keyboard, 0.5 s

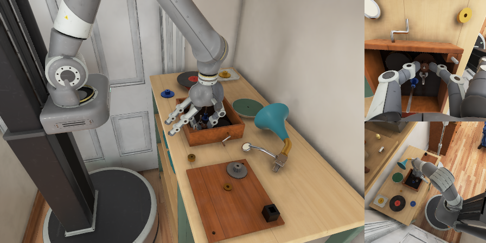R 82 505 621, 0 100 0, -97 0 -24, 19, tips 0 -24 175, 30 125 157, 0 18 178, -30 125 156. Base. Camera 550, 0 62 78, 100 -1 0

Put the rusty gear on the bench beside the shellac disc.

> r21 x18 thumb 0 8 -3 index 0 -13 11 middle 0 -12 -4 ring 0 -12 10
